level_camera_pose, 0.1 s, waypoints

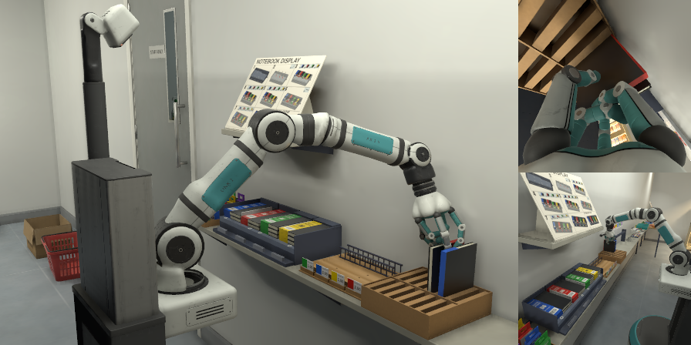R 480 472 1374, 28 92 -27, 47 -38 -80, 38, tips 0 -24 147, -15 4 116, 17 23 146, -17 23 147, 20 8 90. Base. Camera 637, 0 19 98, 100 2 0
R620618594528592473547462420038t500500500i500500500m500500500r500500500l500500500 B500500500

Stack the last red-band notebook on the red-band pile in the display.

R620618594529592474548463421005t500531488i498502496m488484492r504494501l500499504 B500501500
